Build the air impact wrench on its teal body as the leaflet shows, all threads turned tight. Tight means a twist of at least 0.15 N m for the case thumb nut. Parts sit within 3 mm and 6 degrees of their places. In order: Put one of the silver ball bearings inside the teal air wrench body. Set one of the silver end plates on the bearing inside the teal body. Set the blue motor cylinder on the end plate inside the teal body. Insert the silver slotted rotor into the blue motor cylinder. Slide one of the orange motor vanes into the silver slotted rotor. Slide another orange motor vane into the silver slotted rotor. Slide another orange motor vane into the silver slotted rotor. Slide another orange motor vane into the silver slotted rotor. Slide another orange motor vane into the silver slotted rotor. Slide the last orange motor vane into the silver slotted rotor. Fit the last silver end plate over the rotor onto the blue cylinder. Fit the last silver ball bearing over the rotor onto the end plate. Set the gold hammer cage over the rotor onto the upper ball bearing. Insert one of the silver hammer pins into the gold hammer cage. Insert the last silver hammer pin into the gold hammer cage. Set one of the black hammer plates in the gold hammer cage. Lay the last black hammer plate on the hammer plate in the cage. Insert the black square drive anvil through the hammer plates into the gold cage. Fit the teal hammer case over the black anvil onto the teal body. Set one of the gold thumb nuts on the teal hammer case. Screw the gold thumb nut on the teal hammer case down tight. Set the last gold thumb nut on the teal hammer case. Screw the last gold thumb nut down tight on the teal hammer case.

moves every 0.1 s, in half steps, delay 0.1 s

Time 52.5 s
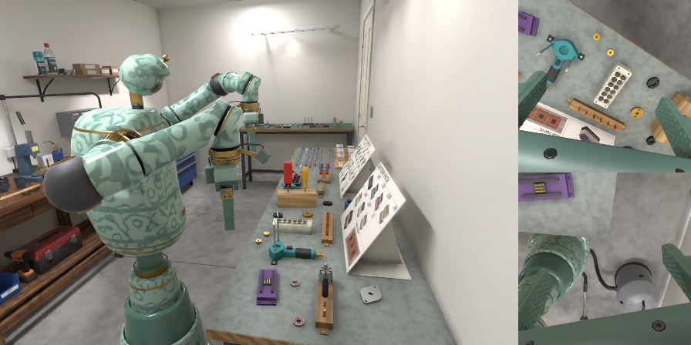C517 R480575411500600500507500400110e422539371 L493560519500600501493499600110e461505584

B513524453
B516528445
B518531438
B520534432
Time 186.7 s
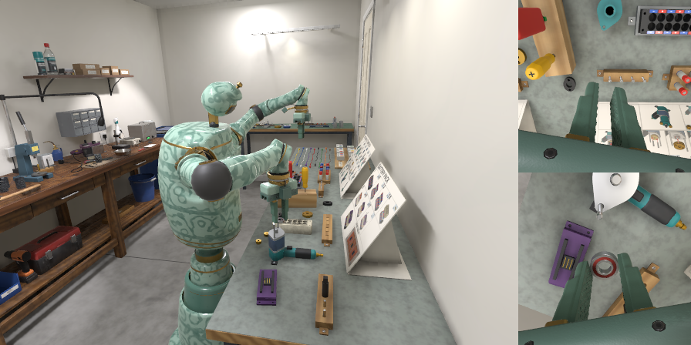C517 R513610477501600499588500548027e473553415 L553575636500600500544500590014e497545674

R490540571502528501500
R493560541502526501500
R495566518503522499500
R497558505501518498500
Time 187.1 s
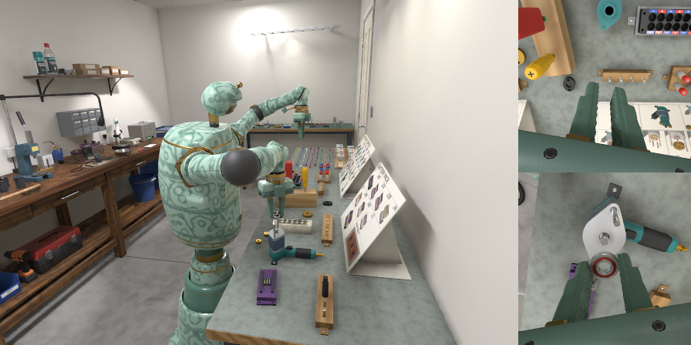C517 R511617492500600499596501529027e488551424 L553575636500600500544500590014e497545674

R499534502
R499510502500502500500
hold
hold
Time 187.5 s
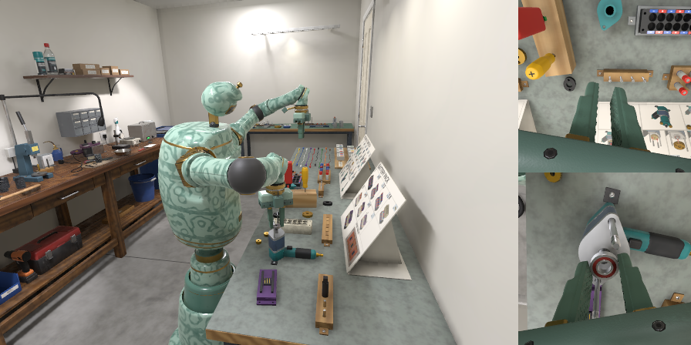C517 R511625493500600499598500521027e490556424 L553575636500600500544500590014e497545674

R500506500
R500514500
R500516500
R500512500501500498500
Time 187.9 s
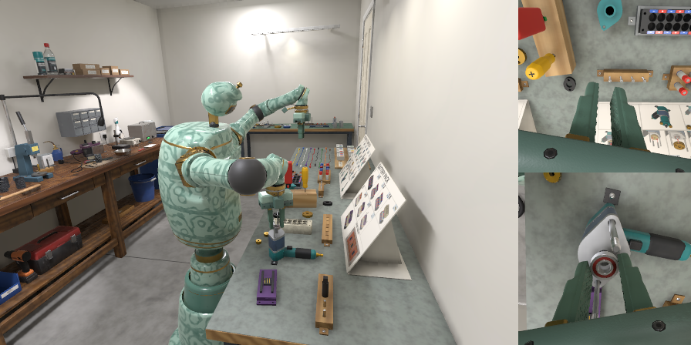C517 R511627493500600499598500521027e490556424 L553575636500600500544500590014e497545674

R498508499
hold
hold
hold
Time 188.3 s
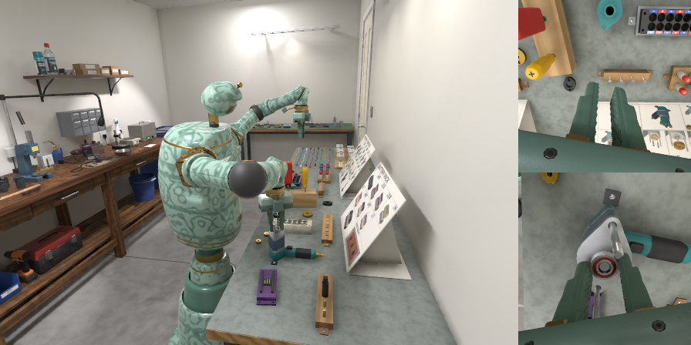C517 R511629493501600500598499521027e490558424 L553575636500600500544500590014e497545674

R500508500
R500516500
hold
R498504499
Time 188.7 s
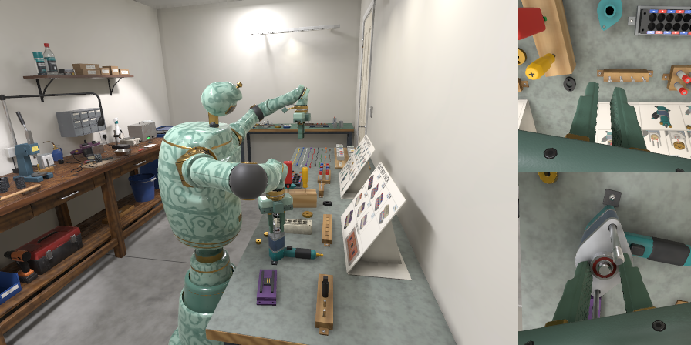C517 R511631493501600500598499521027e491559424 L553575636500600500544500590014e497545674

hold
hold
R498502499500500500511
hold
hold
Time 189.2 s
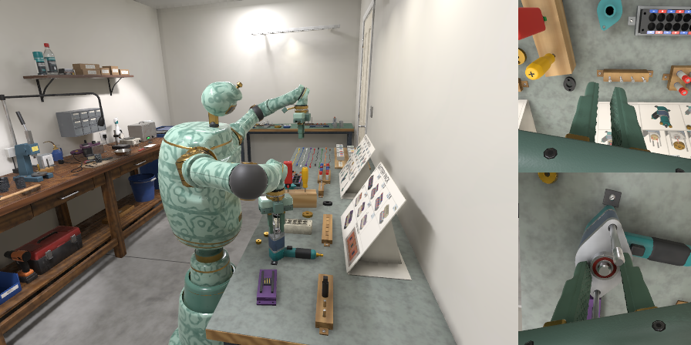C517 R511631493501600500598499521039e491559424 L553575636500600500544500590014e497545674

hold
R499484502500506500500
R501458503500514500500
R507432513500524500503
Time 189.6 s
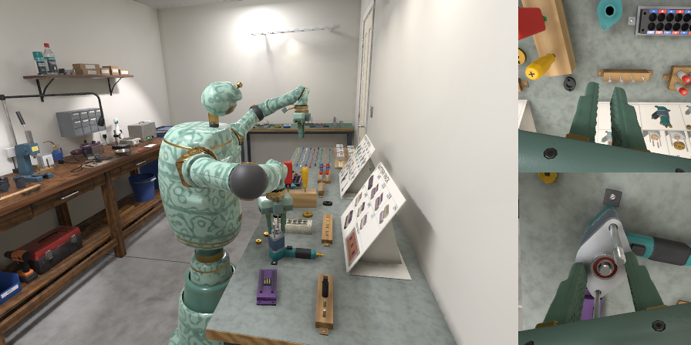C517 R510630493501600500598499519038e491559424 L553575636500600500544500590014e497545674

R513416527500532500500
R522420545500538500505
R534444565500538500500
R544476581502538501505
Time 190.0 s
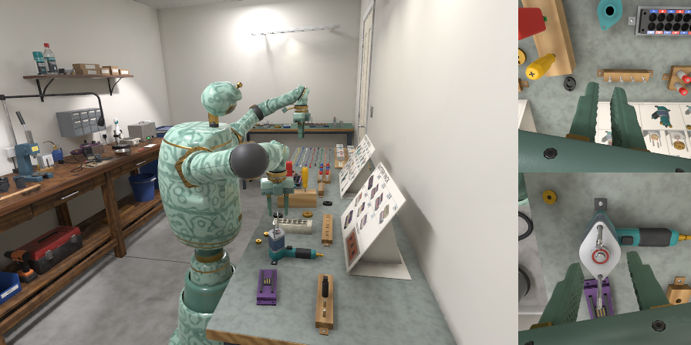C517 R513614498501600499600499497044e493546429 L553575635500600500544500590014e497545674

R548504592502538501500
R550520595500540500505
R550530595501540498500
R548532594501538498505
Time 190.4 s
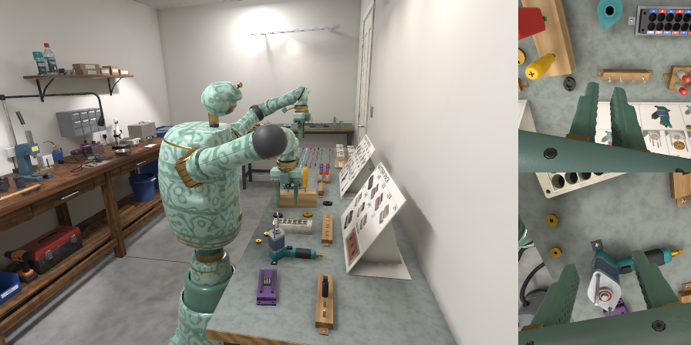C517 R523613517500600499595500469054e507539448 L553575635500600500544500590014e497545674

R548534594503538499500
R550534595503538499505
R550534595501538498500
R550534595501538498500
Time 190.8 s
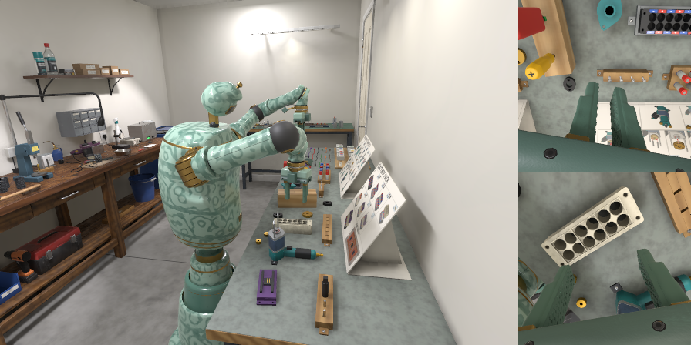C517 R534620537499600499582500443064e517542470 L553575636500600500544500590014e497545674

R551534593502538496500
R549534593502538496500
R549534593501538498500
R542546580501538498500e499564589
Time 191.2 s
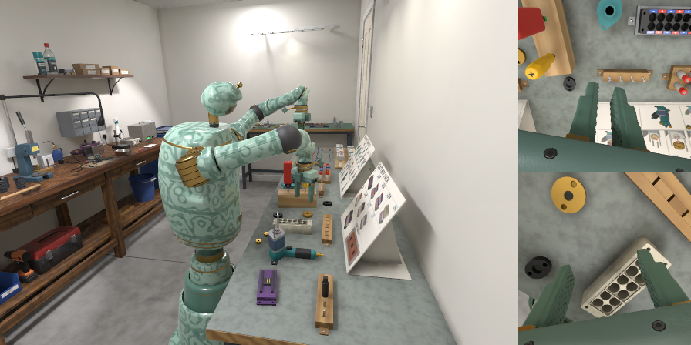C517 R545627558499600499563500422064e521548493 L553575636500600500544500590014e497545674

R534564560502538496500e500584565
R521574533502534496500e500578540
R510572512501528498500e499568520
R502556501501520498500e501552503
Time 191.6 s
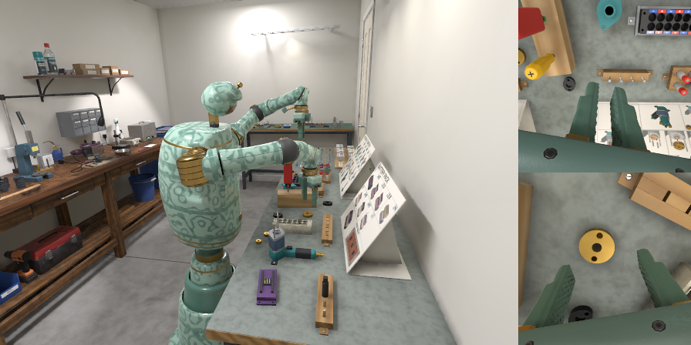C517 R552639571499600500539500408064e521563508 L553575636500600500544500590014e497545674

R499528497
hold
hold
hold
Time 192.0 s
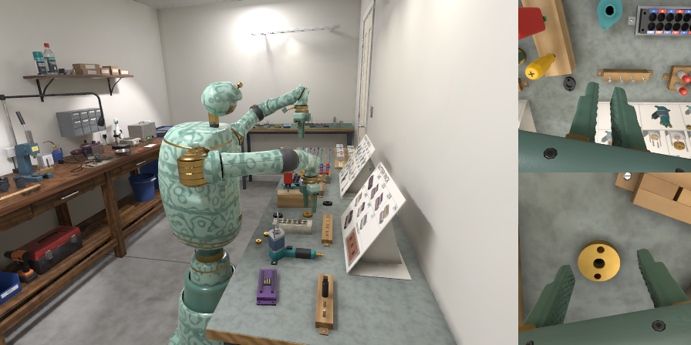C517 R552646571500600500531500405064e521570509 L553575636500600500544500590014e497545674

R494516504
R485532508500498500500
R486538506
R494532504
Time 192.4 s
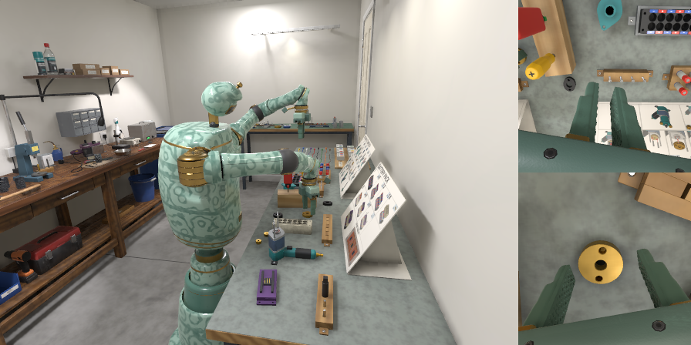C517 R551649572500600500532500405064e521572509 L553575636500600500544500590014e497545674

R497518501
hold
hold
R500498500498500499460
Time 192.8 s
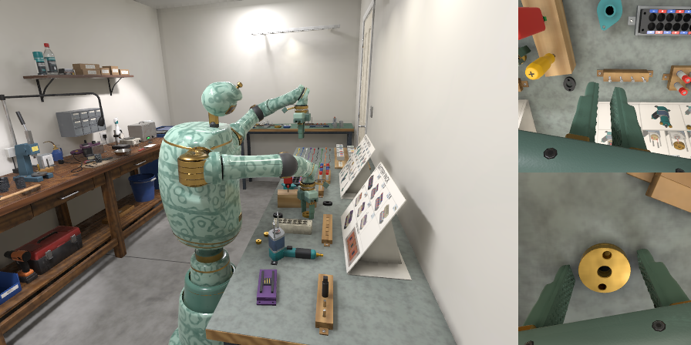C517 R550654573500600500532500405064e520575510 L553575636500600500544500590014e497545674

R500498500498500499460
R500500500500500500460
R501500498500500500490
R501498498500500500490
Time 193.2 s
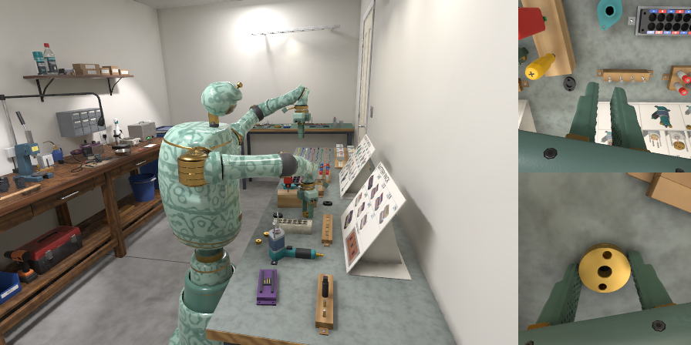C517 R550654573500600500532500405048e520575511 L553575636500600500544500590014e497545674

R500488500500500500490
R498474499
R498468499
R497468501
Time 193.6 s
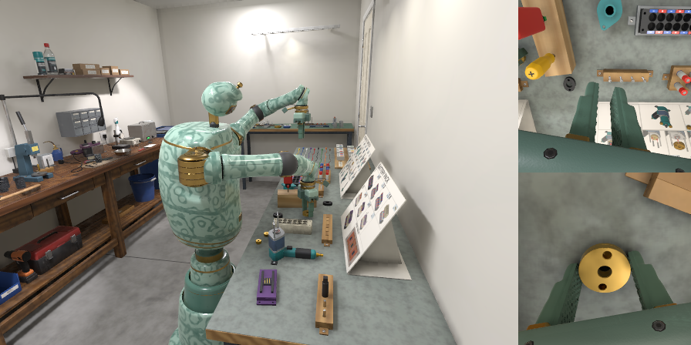C517 R550651573500600499532499405048e520573510 L553575636500600500544500590014e497545674

R499480502
R500492500
hold
hold
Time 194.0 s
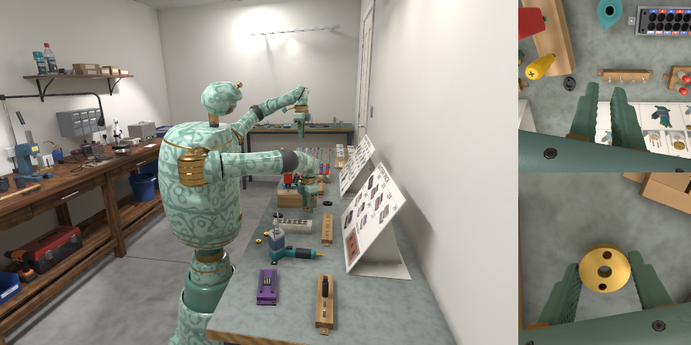C517 R550647573500600499532500405048e521571509 L553575636500600500544500590014e497545674

R498470499500492500500
R496442498500482500500
R491420487500472500500
R484416469500466500500
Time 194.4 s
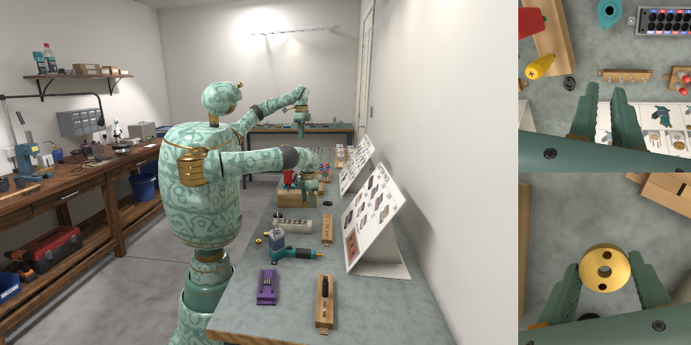C517 R549640572500600499540499409048e521567508 L553575636500600500544500590014e497545674

R470430440500462500500
R459450414499462502500
R452462401499464502500e501460393
R450466400499464502500
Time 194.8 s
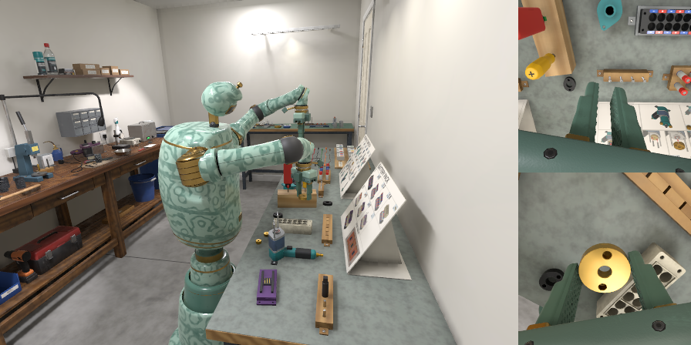C517 R543626558501600500564499423048e523557492 L553575636500600500544500590014e497546674

R448466399498464504500
R450466400498464504500
R450466400499464502500
R450468400499464502500
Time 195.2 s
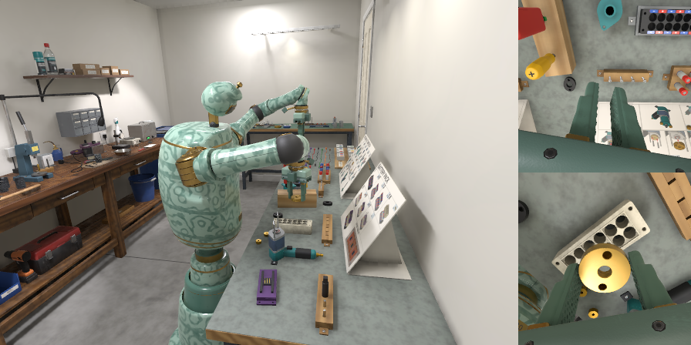C517 R533619537501600500582499442048e519551469 L553575636500600500544500590014e497545674

R448468399499464502500
R450466400499462502500
R450470400498462504500
R450478400496464503500
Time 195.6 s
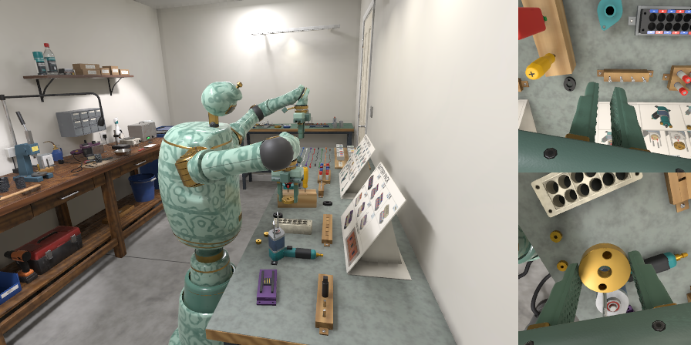C517 R522612516501600501594499467048e509548447 L553575636500600500544500590014e497545674

R448490399497464501500
R452506406499464502500
R465536433499464502500
R480564460499466502500
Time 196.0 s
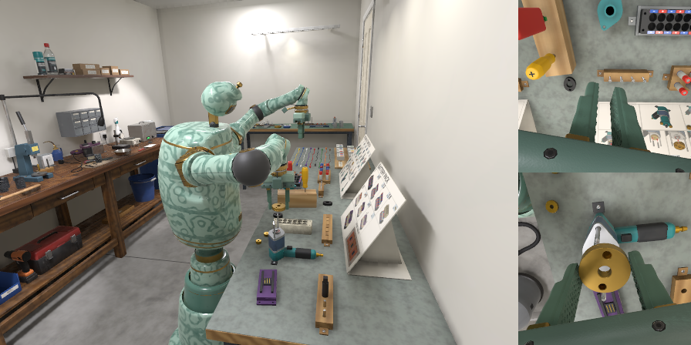C517 R512611496501600501600499493048e493552428 L553575635500600500544500590014e497545674

R490572484497472501500
R496560495497480501500
R498536499500488500500
hold
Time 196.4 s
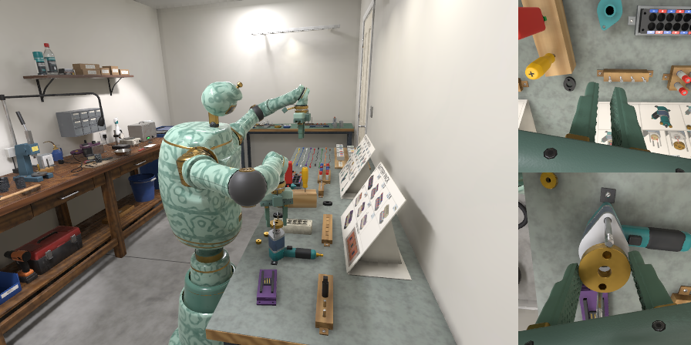C517 R511625493500600499599501512048e490563423 L553575636500600500544500590014e497545674

hold
hold
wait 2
R497506501501500498500
R497512501502500496500
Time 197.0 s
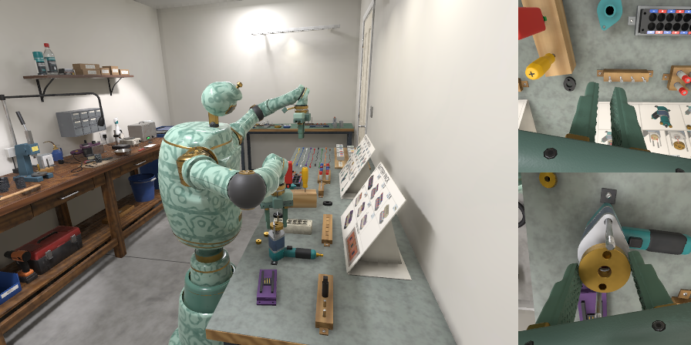C517 R511626493500600500599500512048e490564423 L553575636500600500544500590014e497545674

R499514502
R499512502e502518501
R500508500
hold
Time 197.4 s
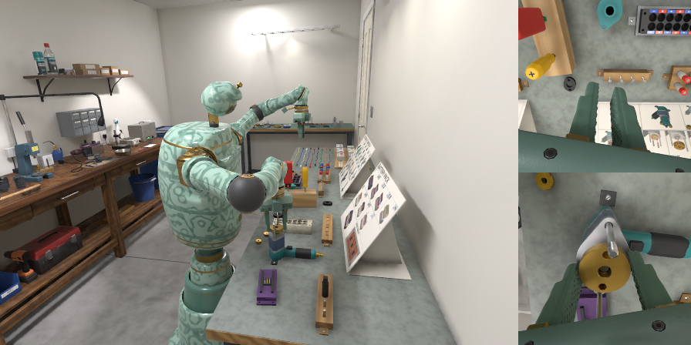C517 R511629493502600501599498512048e490567423 L553575636500600500544500590014e497545674

R498500499
hold
R498500499498500499510
hold
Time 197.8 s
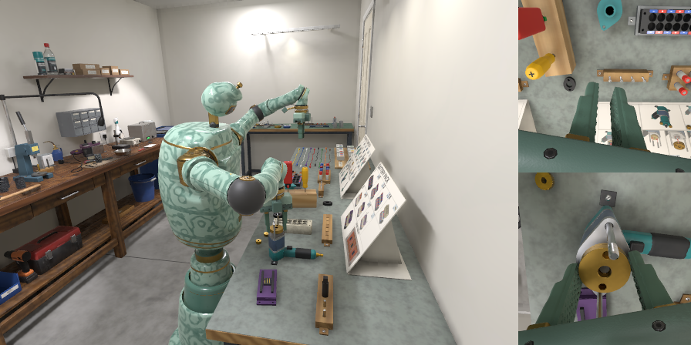C517 R511629493502600501599498512052e489568423 L553575636500600500544500590014e497546674

R500496500
R500476500
R501450498
R503426490500504500500
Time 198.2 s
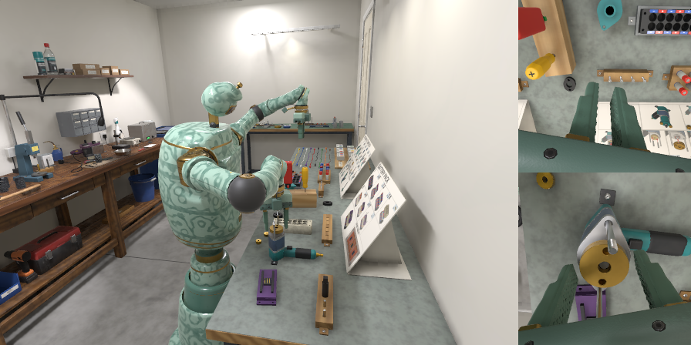C517 R511626493502600500599498512058e490566423 L553575635500600500544500590014e497546674

R510414476500510500491
R520436447502512501500
R531466422501512503493
R535496405499514502500
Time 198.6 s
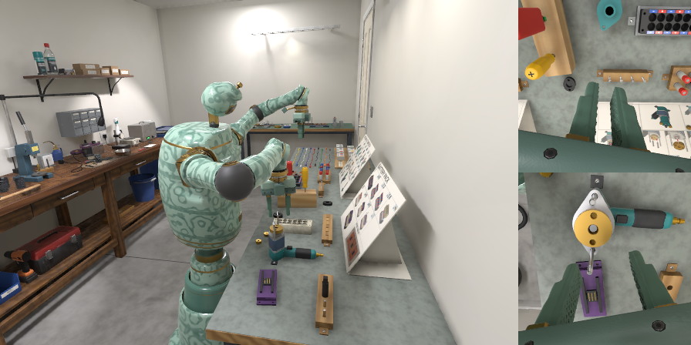C517 R514611485502600501600498506041e483558420 L553575636500600500544500590014e497546674

R536516404499514502493
R537526406499512502500
R537530405497512501493
R537532402497512501500
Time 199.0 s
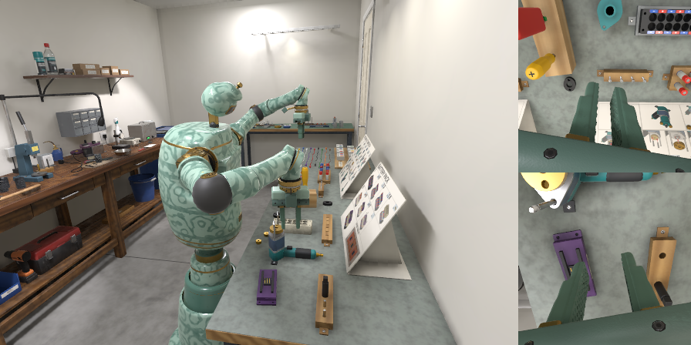C517 R522614465500600501600500497027e470562413 L553575636500600500544500590014e497546674

R537534402497512501495
R537534405498512499500
R537532406498512499500
R536530404498512499500
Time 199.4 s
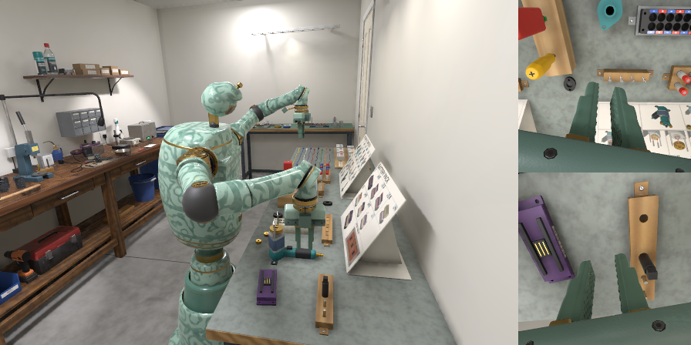C517 R530621445500600501599500488022e465566412 L553575635500600500544500590014e497546674

R537532406498512499500
R533542414498512499500
R530554423498512499500
R518558451
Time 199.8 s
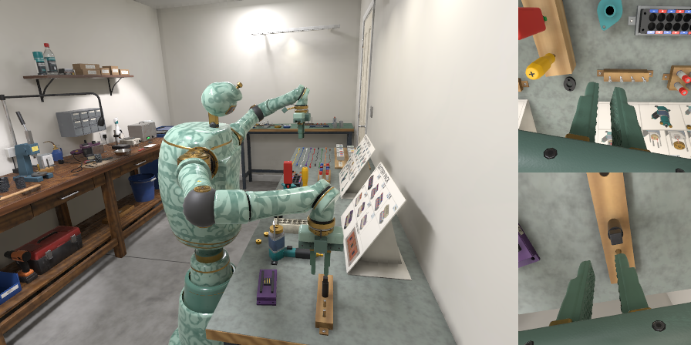C517 R537629426500600501598501479022e465569412 L553575635500600500544500590014e497546674

R508556475
R502536492
R499512497498502499500
hold
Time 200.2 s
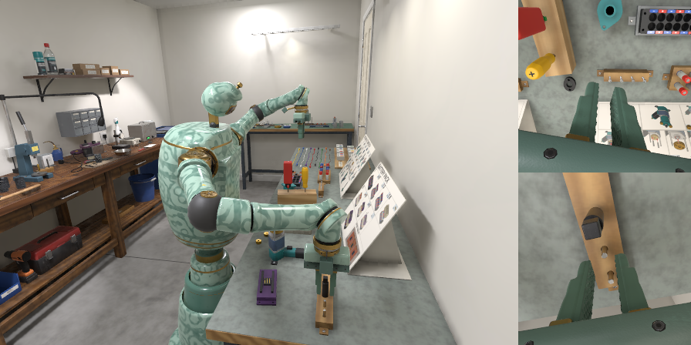C517 R539638421500600501597500477022e467573412 L553575635500600500544500590014e497546674

hold
R499520502
R500538504
R500542504e512506504
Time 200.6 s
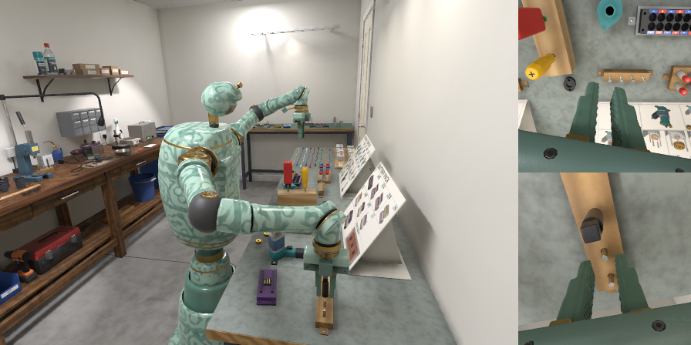C517 R539641421500600500597500476022e467573412 L553575636500600500544500590014e497546674

R499534502
R498520499498500499500
hold
hold
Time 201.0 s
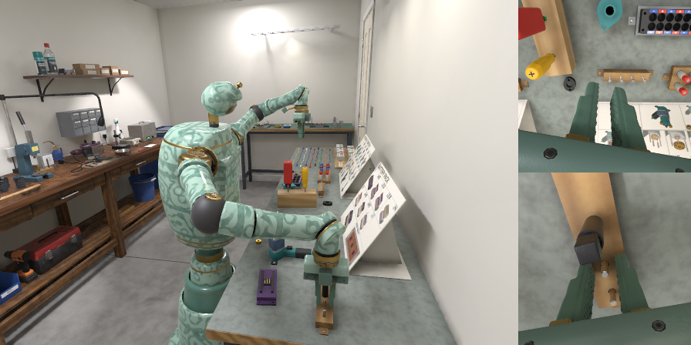C517 R539647421500600500597500476022e468574413 L553575635500600500544500590014e497545674

R500498500500500500478
hold
hold
hold
R499496502
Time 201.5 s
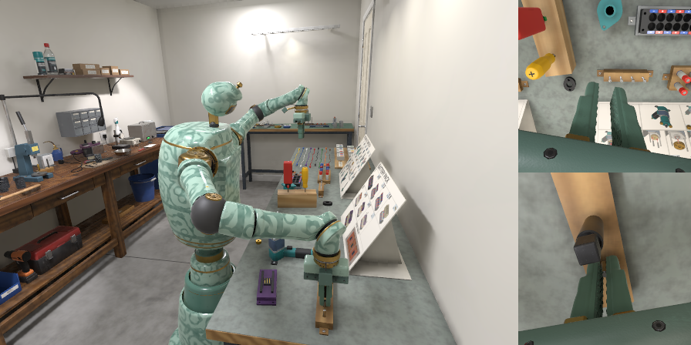C517 R539647421500600499597500476006e468574413 L553575635500600500544500590014e497545674

R499484502
R500472500
R500464500
R500466500
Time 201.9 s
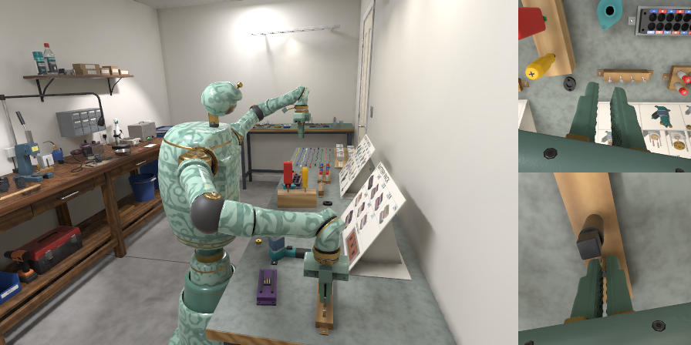C517 R539644421500600499597500476006e468574413 L553575635500600500544500590014e497545674

R497478501
hold
hold
R500500500
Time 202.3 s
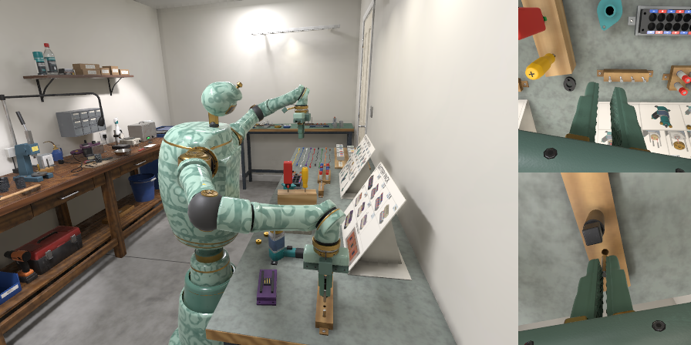C517 R539640421500600499597500476006e467572412 L553575635500600500544500590014e497545674

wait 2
R500474500
R498448504
R493426519
R483422538
